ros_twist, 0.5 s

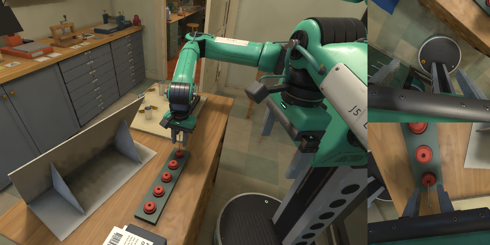R 516 -79 93, 0 1 -100, 91 -42 -1, 32. L 333 209 330, 0 0 -100, 0 -100 0, 110. Base. Camera 556 487 614, -8 -80 -60, -100 7 3

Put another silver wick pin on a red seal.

right_twist: {linear: {x: -0.002, y: -0.010, z: 0.142}, angular: {x: -0.01, y: 0.00, z: -0.02}}
right_gripper: {position: 0.032}
left_twist: {linear: {x: 0.000, y: 0.000, z: 0.000}, angular: {x: 0.00, y: 0.00, z: 0.00}}
left_gripper: {position: 0.110}
cmd_vel: {linear: {x: 0.000, y: 0.000}, angular: {z: 0.000}}
